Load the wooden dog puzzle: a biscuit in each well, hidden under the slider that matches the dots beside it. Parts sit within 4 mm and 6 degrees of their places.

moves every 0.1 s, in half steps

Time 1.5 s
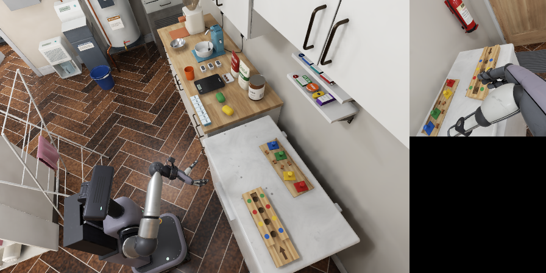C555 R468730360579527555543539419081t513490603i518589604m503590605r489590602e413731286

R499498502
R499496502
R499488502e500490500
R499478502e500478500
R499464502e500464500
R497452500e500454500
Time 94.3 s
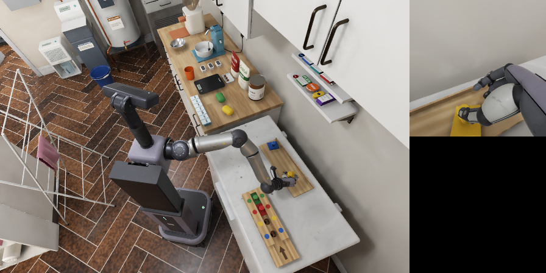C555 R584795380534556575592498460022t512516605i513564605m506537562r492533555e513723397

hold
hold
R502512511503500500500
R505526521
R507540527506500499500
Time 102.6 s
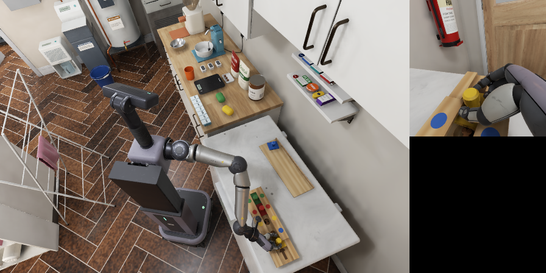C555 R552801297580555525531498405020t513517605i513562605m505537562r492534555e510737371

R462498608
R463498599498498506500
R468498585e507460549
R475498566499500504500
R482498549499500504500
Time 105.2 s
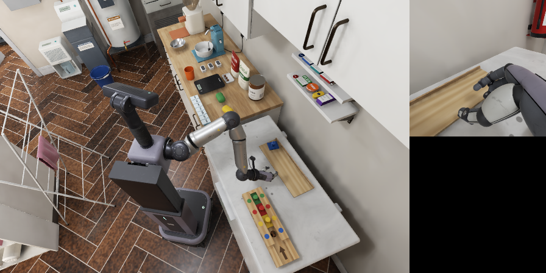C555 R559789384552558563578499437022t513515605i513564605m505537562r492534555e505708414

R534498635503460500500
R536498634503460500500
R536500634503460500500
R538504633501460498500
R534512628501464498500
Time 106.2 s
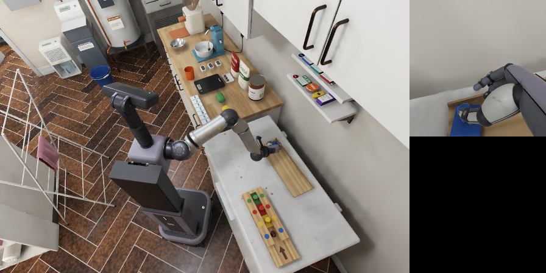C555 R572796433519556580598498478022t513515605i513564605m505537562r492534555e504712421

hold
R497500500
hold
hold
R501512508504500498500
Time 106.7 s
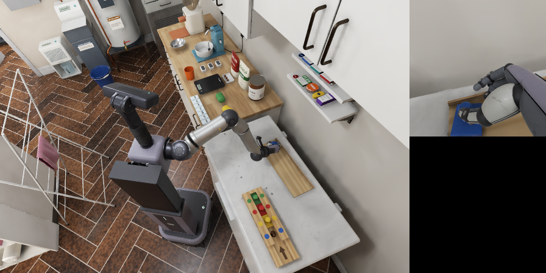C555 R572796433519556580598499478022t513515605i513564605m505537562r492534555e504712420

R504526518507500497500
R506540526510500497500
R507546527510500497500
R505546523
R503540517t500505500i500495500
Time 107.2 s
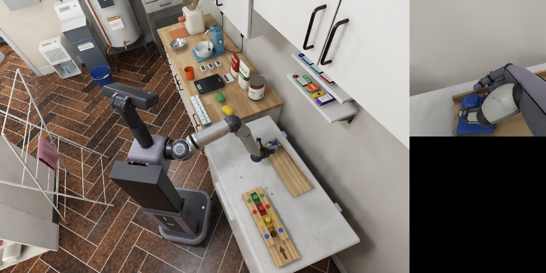C555 R573804438520552583598498478022t513515605i513564605m505537562r492534555e507720418

R501526508t500506500
R499514504i500494500
Rt500505500i500494500
Rt500505500i500494500
Rt500505500i500494500
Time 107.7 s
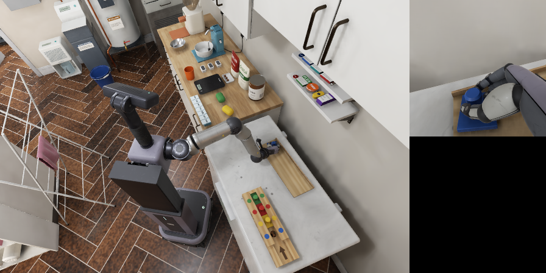C555 R573808439520551584598498478010t513523605i513555606m505537562r492534555e508723417

Rt500502499i500497499
Rt500507498i501492498m500500499r500500499
Rt501511497i502488497m500500497r500500498
Rt501511497i502489497
Rt501511497m500500497r500500498
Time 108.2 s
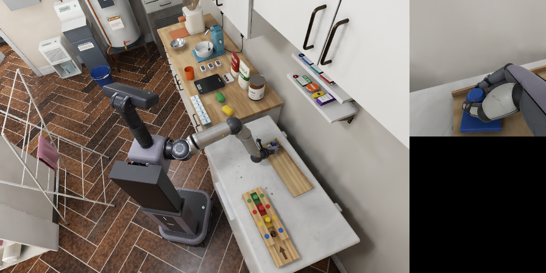C555 R573808439520551584598498478004t513527604i514550605m505537559r492534553e508723417

Rt501511497i501491497m500500498r500500498
Rt500511497m500500498r500500498
Rm500500498r500500498
hold
Rm500500498r500500498
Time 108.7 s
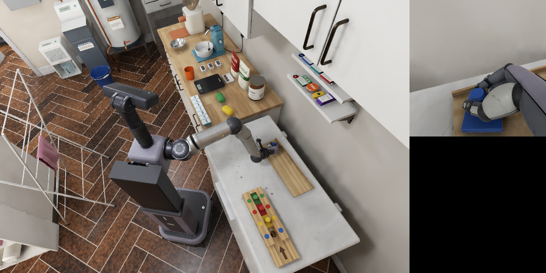C555 R573808439520551584598498478003t513528604i514549605m505537555r492534550e508723417

hold
Rm500500498r500500498
hold
R498498499
Rt500509497i500495498r499501499
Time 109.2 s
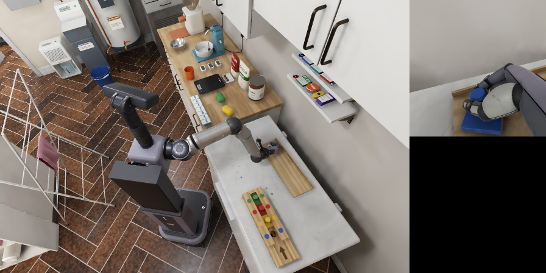C555 R573808439520551584598498478001t514529604i514547604m505538552r492534548e508723417

R497500498
hold
hold
R498498499
hold
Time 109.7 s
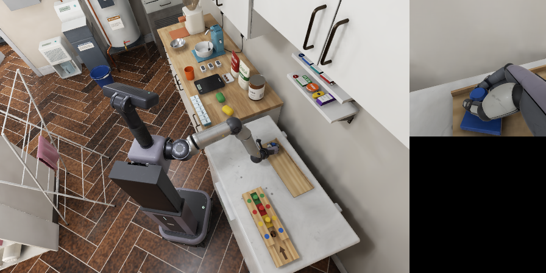C555 R573808439520551584598498478001t514529603i514547604m505538552r491535547e508723417

R498484499
R498462499
R496432492500502500500
R493404475500506500500
R491398447500512500500e471422516
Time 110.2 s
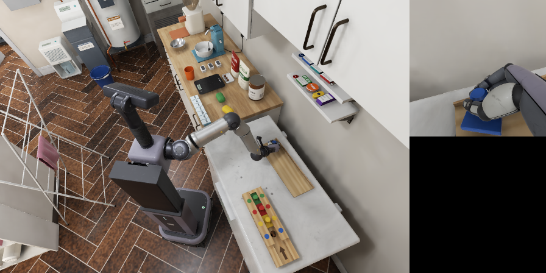C555 R573797437521552583597498477001t514529603i514547604m505538552r491535547e506716418

R487408415499518502500
R484436388499524502500
R482462371499528502500
R481482366497530500500
R480492363496530502500
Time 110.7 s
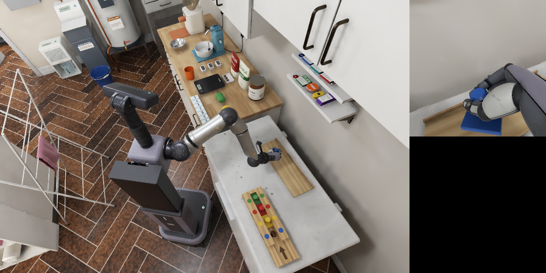C555 R570787413535553577592499460001t514529603i514547604m505538552r491535547e503705417

R480496363496530502500
R480496363499530502500
R479498362499532502500
R480498363499532502500
R480498363496532502500
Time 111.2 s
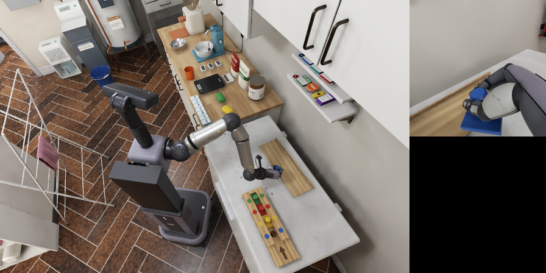C555 R568786387548555568582500443001t514529603i514547604m505538552r491535547e506707411

R480498363496530502500
R480498363496530502500
R480498363498530503500
R481498366498532503500
R481498366496532502500
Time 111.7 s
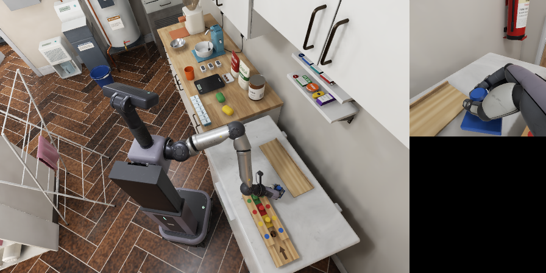C555 R564786355562557554566500425001t514529603i514547604m505538552r491535547e510713402

R481498366496532502500
R482498364496530502500
R482498364497530500500
R482496364497530500500
R481498366497532500500
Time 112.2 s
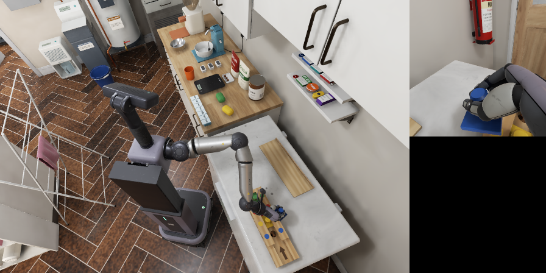C555 R561786326571559539548499412001t514529603i514547604m505538552r491535547e512721391

R481498366496532502500
R483504370496528502500
R482512374498524503500
R485524393499516502500
R487532422
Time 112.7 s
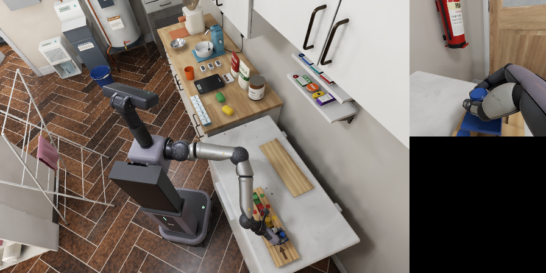C555 R558789299575561525533499406001t514529603i514547604m505538552r491535547e512731378

R493530455498504499500
hold
R498508496
R499500502500502500500
hold
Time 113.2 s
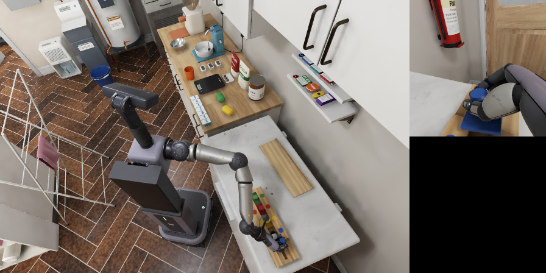C555 R558793295576561524531498405001t514529603i514547604m505538552r491535547e511735372

hold
R503500490497504500500
R506506477494508501500
R511512464493514503500
R515516459490516503500t499509497r500501499
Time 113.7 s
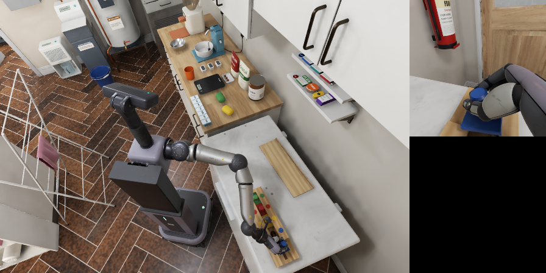C555 R559794291576562519527496404001t514529603i514547604m505538552r491535547e510736371

R512522467493514503500
R508526479
R503526492497504500500
R503522500
R503514502
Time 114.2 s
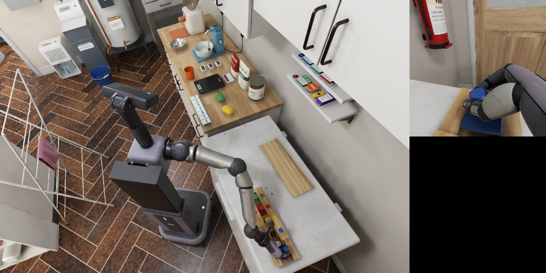C555 R561799287577563513522494403001t514529603i514547604m505538552r491536547e509739368

R506508505501500498500
R502506504504500488500
R496506502508500479500
R490508500509500474500
R488508499509500474500t499507498i500497499
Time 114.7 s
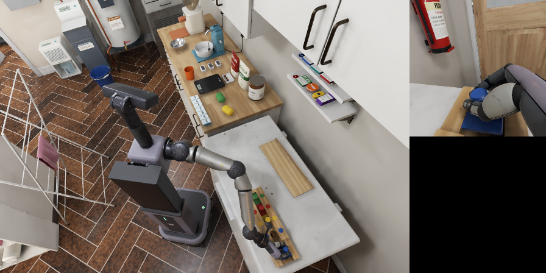C555 R561801287583554515521495402001t513529603i514547604m505538552r491536546e507742365

R491504499t500502500i500499500
R491500499503498492500t500499500i500501500
R488496499502496501500t500498500i500502500
R482494497501494506500t500497500i500503500
R478492496501494506500t500496500i500504500
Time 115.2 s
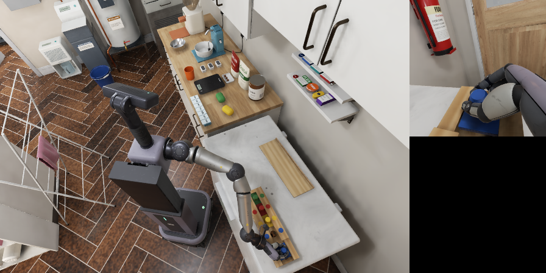C555 R559802286584550518523497403006t514525604i514551604m505538552r491536546e506743363

R478492496501492506500t499491500i499510501m500499504r500499504
R482494497501494506500i499511500r501497505
R487496498i499510500m500500506r500498506
R492496501500498503500t500498500i500504500m500500505r500499505
Ri500500501m500500505
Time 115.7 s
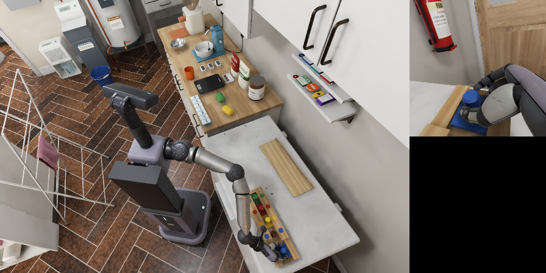C555 R556801285582553522526498404020t513517604i513563605m505537560r491534554e506743362

Rr500500502
hold
Rm500500501r500500501
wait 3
R499498504
hold
hold
R494496518499500502500
R488496533498502503500
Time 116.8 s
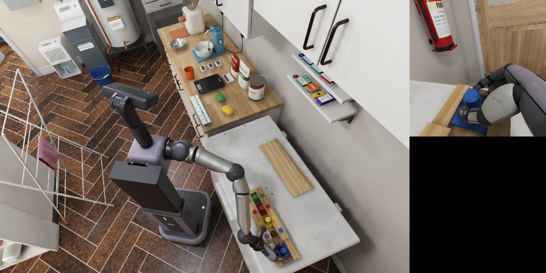C555 R556801286582553522527498404019t513517604i513562606m505536562r491534555e506743363

R481496558499502504500
R474498575499504504500
R468498585498504506500
R468498585
R473498572498502506500
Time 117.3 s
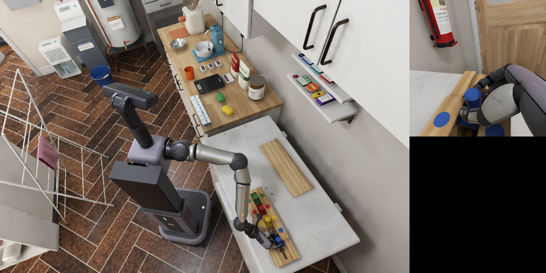C555 R551801300581556519524498403020t513517604i513562606m505536562r491534555e511735374

R480498555499502504500
R487498532
R493498517
hold
hold
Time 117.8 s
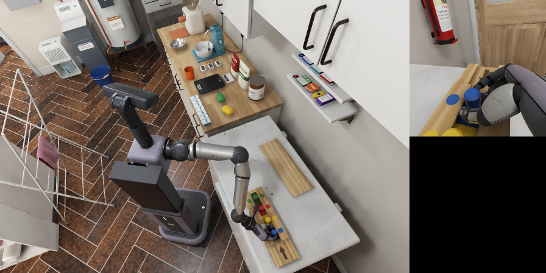C555 R548801307580558518523498403020t513517604i513562606m505536562r491534555e512732379

hold
R499478502
R497456500t500496501i500504500
R490428500t500487501i500512500
R477410498t500480500i500520499
R460400494t500477498i500523498e502470528
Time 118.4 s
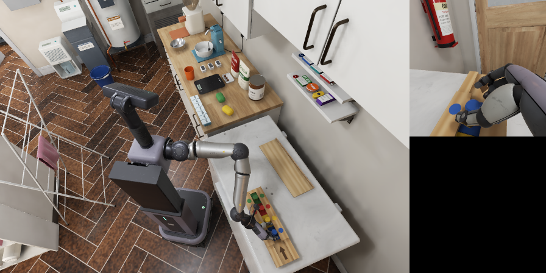C555 R547792307580558518523498403037t513506605i513574606m505536562r491534555e513728383

R444400489e501474523
R433408487e498482506
R431422487e500496503
R438438487e499500494
R451454492
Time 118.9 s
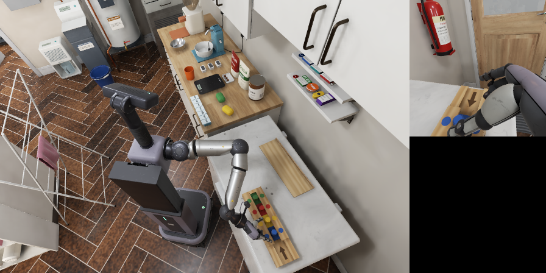C555 R535774304580558518523498403061t513490603i513589604m505536562r491534555e513725385

R469474495
hold
hold
hold
hold
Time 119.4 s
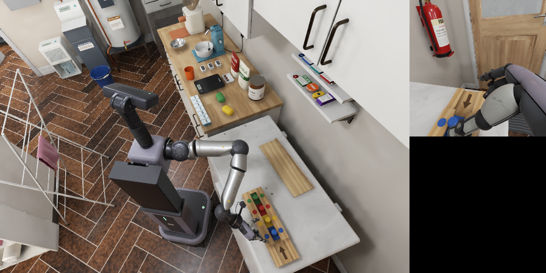C555 R531771303580558518523498403061t513490603i513589604m505536562r491534555e513725384

hold
hold
hold
hold
hold
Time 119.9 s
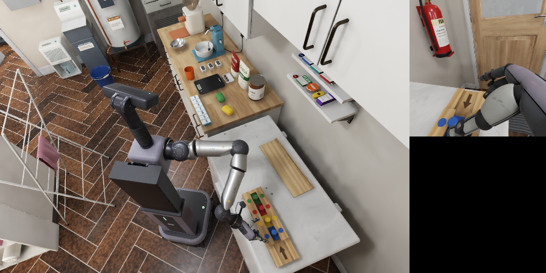C555 R531771303580558518523498403061t513490603i513589604m505536562r491534555e513725384

done
